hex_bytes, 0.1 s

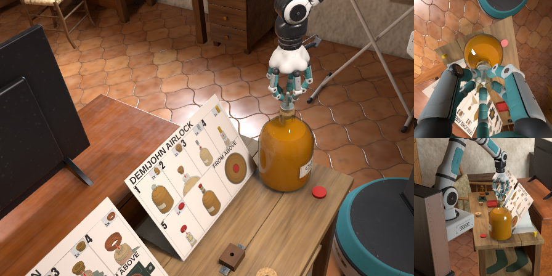R 156 690 911, -1 100 0, -34 0 -94, 32, tips 0 -23 146, 23 -7 145, 14 20 145, -14 19 145, -22 -7 145. Base. Camera 1033, -7 68 73, 100 10 0

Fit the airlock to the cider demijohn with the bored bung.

8067F8821800800800E538008008007F87F37FD7F380D7FF8008008008138087EC800800800
